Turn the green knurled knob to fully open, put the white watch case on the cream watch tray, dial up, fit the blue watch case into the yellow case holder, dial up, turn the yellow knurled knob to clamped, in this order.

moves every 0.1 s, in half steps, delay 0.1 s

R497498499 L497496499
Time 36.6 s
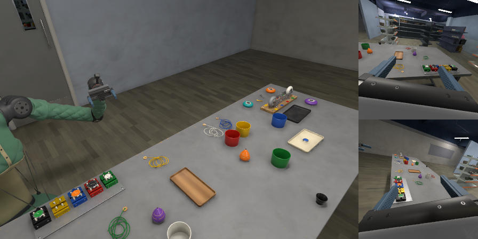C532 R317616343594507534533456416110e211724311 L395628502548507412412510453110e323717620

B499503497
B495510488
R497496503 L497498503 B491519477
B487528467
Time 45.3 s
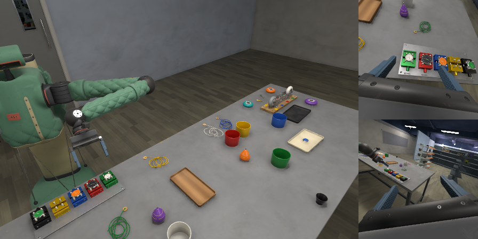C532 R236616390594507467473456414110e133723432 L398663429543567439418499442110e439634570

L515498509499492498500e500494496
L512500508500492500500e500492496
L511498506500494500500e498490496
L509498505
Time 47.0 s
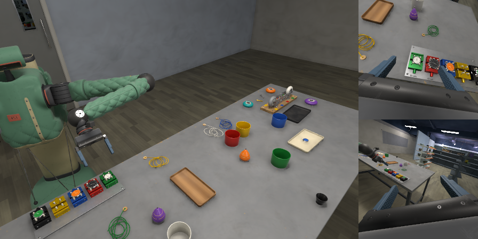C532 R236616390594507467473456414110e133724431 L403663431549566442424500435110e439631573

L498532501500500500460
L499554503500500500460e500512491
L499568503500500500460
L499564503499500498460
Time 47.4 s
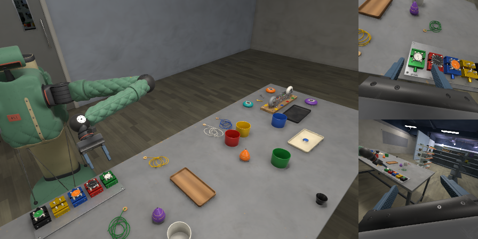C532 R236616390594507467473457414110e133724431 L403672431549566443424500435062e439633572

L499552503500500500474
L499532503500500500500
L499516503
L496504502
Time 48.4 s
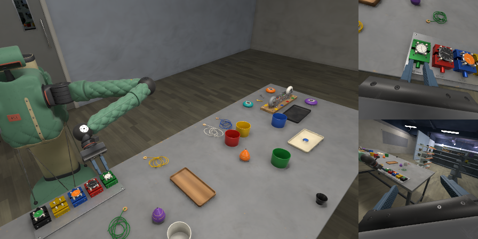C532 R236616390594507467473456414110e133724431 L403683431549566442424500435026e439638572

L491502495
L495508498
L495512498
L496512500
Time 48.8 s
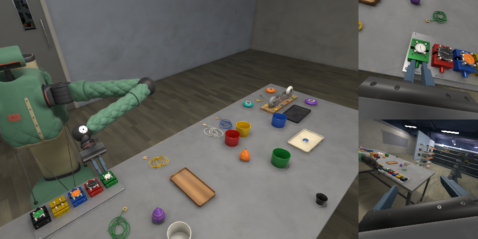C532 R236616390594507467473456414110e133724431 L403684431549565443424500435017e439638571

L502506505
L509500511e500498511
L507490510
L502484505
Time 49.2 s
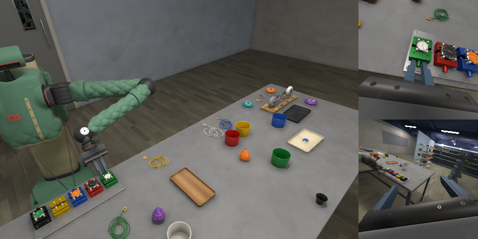C532 R236616390594507467473457414110e133723432 L404686431549566443424500435017e440638572

L502484505
L502484504
L495488498
L488494492
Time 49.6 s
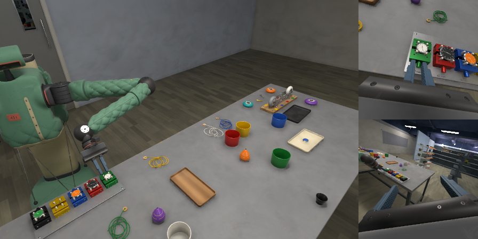C532 R236616390594507467473457414110e133723432 L404683431548566442423500436017e439638573

L489502494
L495508498
L495512498
L497512499
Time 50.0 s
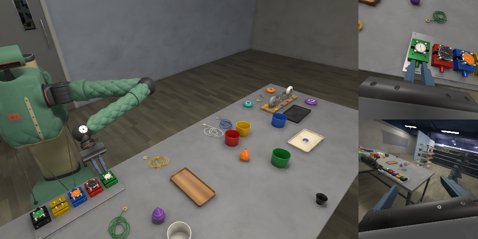C532 R236616390594507467473456414110e133723432 L403684431549566443424500435017e440638571

L504506505
L509498511
L508490509
L503486507
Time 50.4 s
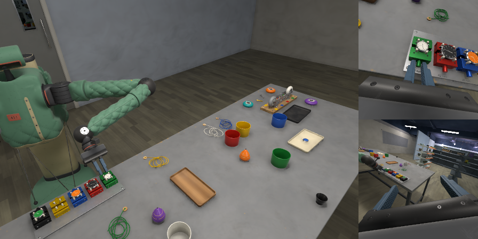C532 R236616390594507467473457414110e133723432 L404686431549566443424500435017e440639572

L502484505
L501484502
L495488498
L488494492e499490472
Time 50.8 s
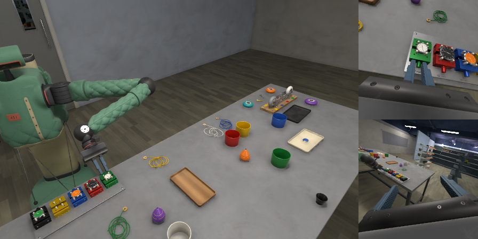C532 R236616390594507467473457414110e133723432 L404683432548566442423500436017e440638573

L490500491
L494506496
L497510497
L498510501
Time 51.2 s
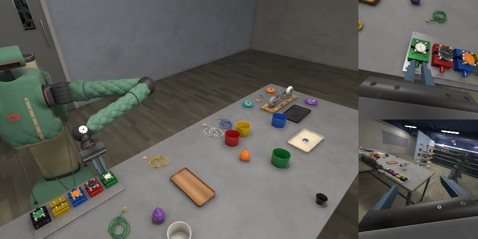C532 R236616390594507467473456414110e133724431 L403684431549566443424500435017e439637571

L502506505
L509500511
L509492511
L503486507
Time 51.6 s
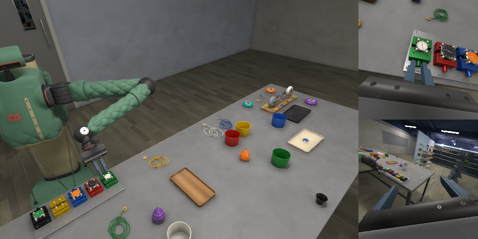C532 R236616390594507467473457414110e133724431 L404685431549566443424500435016e440638572

L502484505
L502484504
L495488498
L488494492
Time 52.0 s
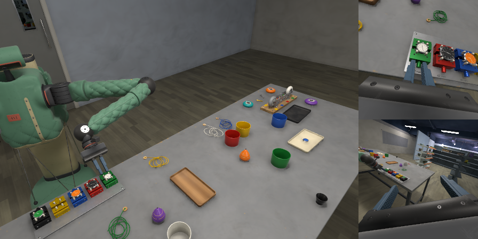C532 R236616390594507467473457414110e133724431 L404683431548566442423500436017e439638573

L488502492
L495508498
L496510500
L497510499
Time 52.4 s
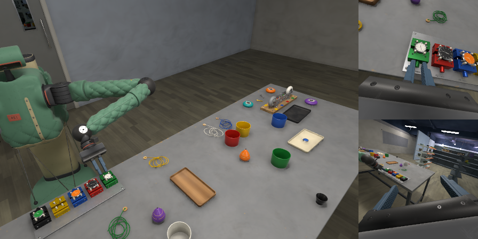C532 R236616390594507467473456414110e133724431 L403684431549566443424500435017e439638571

L502506505
L509500511
L508490509
L504486505
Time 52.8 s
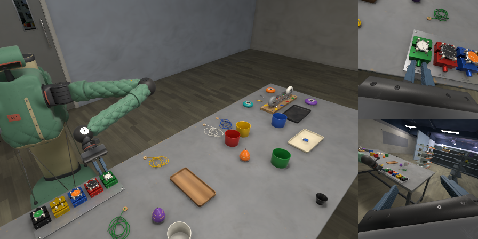C532 R236616390594507467473457414110e133724431 L404686432549566443424500435016e440639572

L502482505
L502484504e499488494
Le500492491
hold
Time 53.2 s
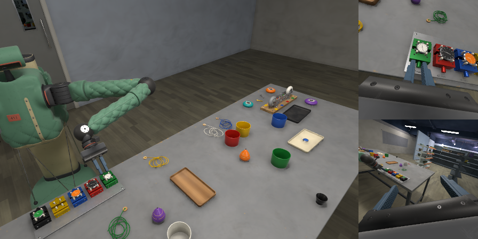C532 R236616390594507467473457414110e133724431 L404683432548566442423500436017e439637573

L502496505
hold
L503500501
L496500495
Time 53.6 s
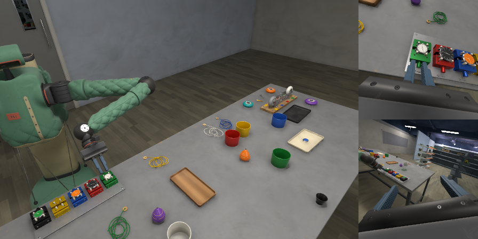C532 R236616390594507467473456414110e133723433 L404682432548566442424500436017e440637573

L489500490
L490502491
L493506499
L496510500
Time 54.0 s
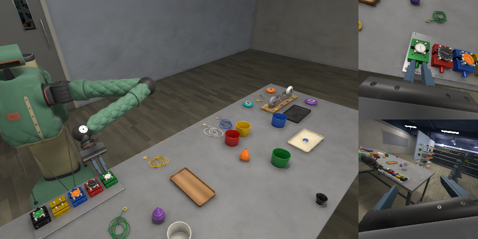C532 R236616390594507467473457414110e133723433 L403683431549566443424500435016e440637571

L496510502
L502504505
L509500511
L508492509
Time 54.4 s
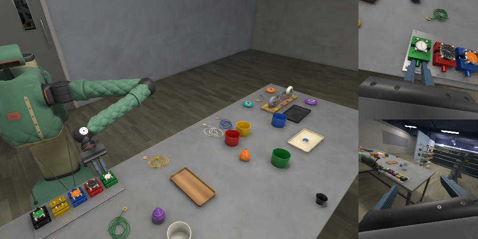C532 R236616390594507467473457414110e133723433 L403686431549566443424500435016e440638571

L502486505
L502480505
L502482504
L495488498
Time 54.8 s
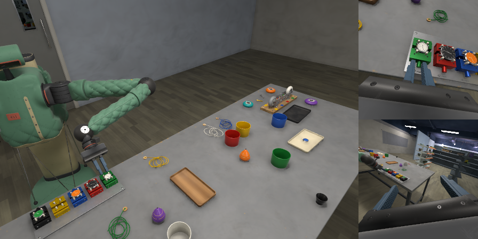C532 R236616390594507467473457414110e133723433 L404684431548566442423500436017e440638573

L488494492
L488504492
L495508498
L496512500
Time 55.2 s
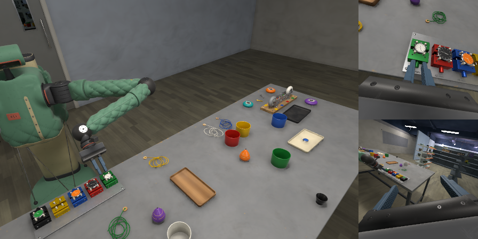C532 R236616390594507467473456414110e133723433 L403683431549566443424500435017e440638571

L497510499e500498489
L502506505
L509498511
L508492509
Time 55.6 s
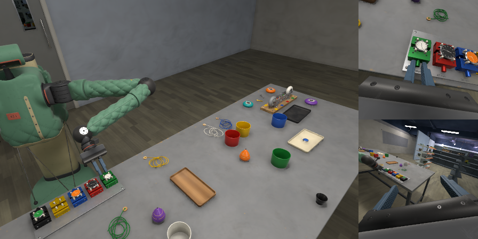C532 R236616390594507467473456414110e133723433 L403685431549566443424500435016e440638571

L504484505
L502482505
L502484504
L495488498
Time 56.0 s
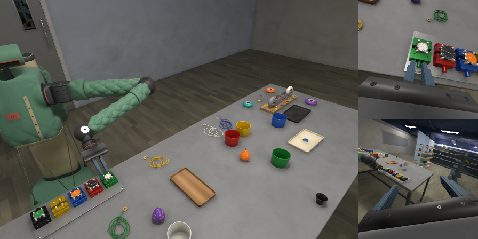C532 R236616390594507467473457414110e133723433 L404684432548566442423500436017e440638573

L488492492
L490502491
L495508498
L497512497
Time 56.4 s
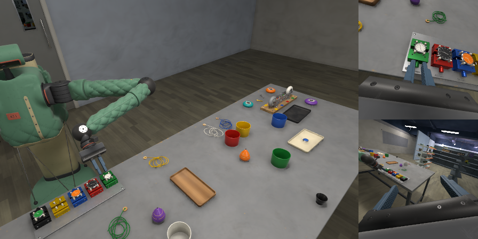C532 R236616390594507467473456414110e133723433 L403683431549566443424500435017e440637571

L497510499
L504504505
L509500511
L509492511
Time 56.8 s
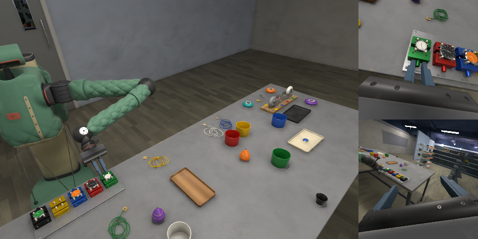C532 R236616390594507467473457414110e133723433 L403686431549566443424500435016e440638571

L502486505
L502482505
L502484504
L502488504
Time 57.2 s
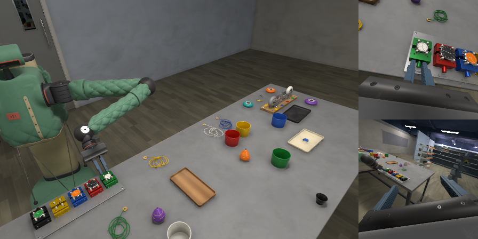C532 R236616390594507467473457414110e133723433 L404684432548566442423500436017e440638573

hold
hold
hold
hold
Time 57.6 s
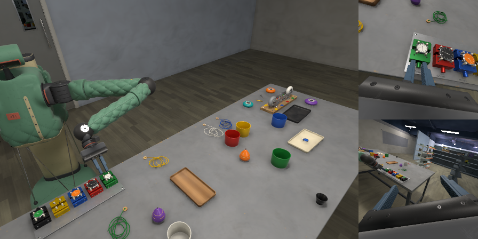C532 R236616390594507467473457414110e133723433 L404683432548566442423500436017e440638573

hold
hold
L495498498e500494480
Re503502497 L488498492e498492470
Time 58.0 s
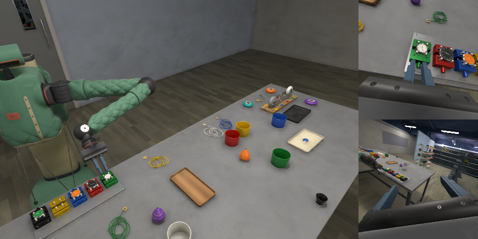C532 R236616390594507467473457414110e133723433 L404683432548566442423500436017e440638573

L490502493
L497508497
L497510497
L497514499
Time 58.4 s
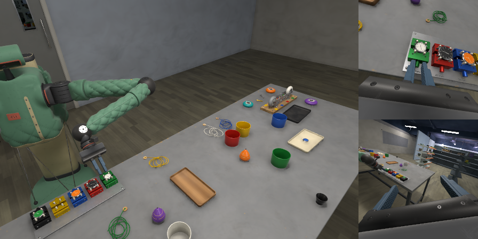C532 R236616390594507467473457414110e133723433 L403683431549566443424500435017e440637571

L504510505
L510504509
L508492509
L503484507
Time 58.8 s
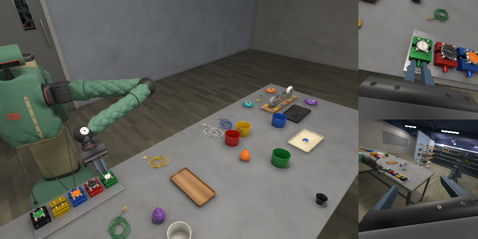C532 R236616390594507467473457414110e133723433 L404686431549566443424500435016e440638572

L502482505
L502480505
hold
L502490505
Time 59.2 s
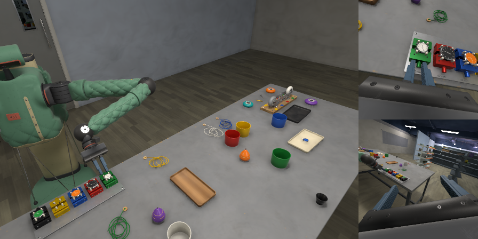C532 R236616390594507467473457414110e133723433 L404684431548566442423500436017e440638573

hold
hold
L495496498
L488496492
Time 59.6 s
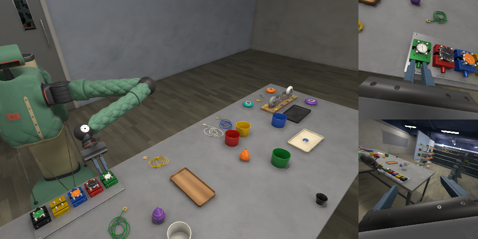C532 R236616390594507467473457414110e133723433 L404683432548566442423499436017e440638573

L489502494
L495508498
L496512500
L497514499
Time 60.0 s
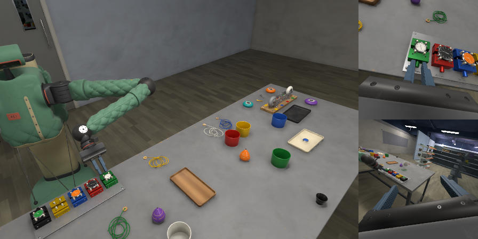C532 R236616390594507467473456414110e133723433 L403684431549566443424500435017e440638571

L504510505
L510500509
L508492509e499492507
Re504502500 L503484507e500490500
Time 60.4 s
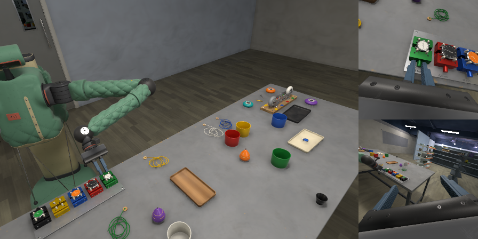C532 R236616390594507467473457414110e133723433 L404686431549566443424500435016e440639572

L502480505
L502482504
L502488505
hold
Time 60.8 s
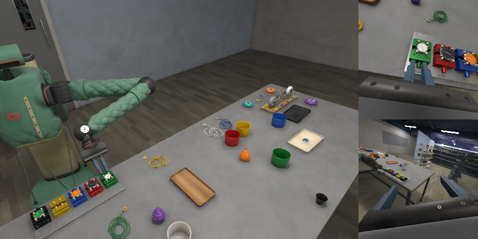C532 R236616390594507467473457414110e133723433 L404683431548566442423500436017e440637573

hold
L502494505
L502492505501498497527
L502482504
L501470502500500500500
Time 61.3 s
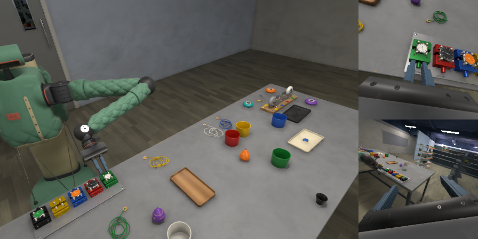C532 R236616390594507467473457414110e133723433 L404683432549566442423500436017e440637573

L501460493503500503500
L505458482510500507500
L516472471514500511500
L526490465517500514500
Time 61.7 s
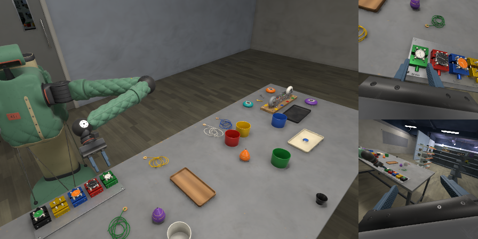C532 R236616390594507467473456414110e133723433 L405676430547569445424500436044e439635571

L530500463520500515500e497484453
L527506471517500514500e495488454
L515512485510500509500e497500469
L504518498e498508481
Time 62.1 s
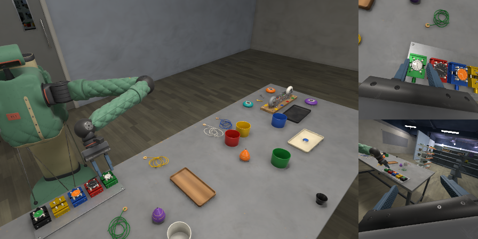C532 R236616390594507467473457414110e133723433 L411676422539580455424500436044e439632564

L499516503e499508487
L498510501e499504487
hold
hold
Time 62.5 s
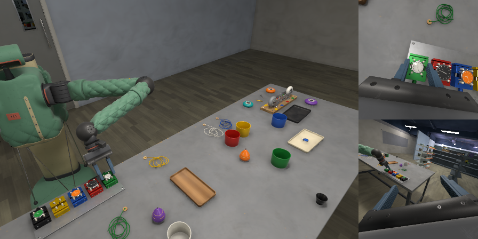C532 R236616390594507467473456414110e133723433 L412680422538582456424501436044e439633563

hold
L499496503500500500480
hold
hold
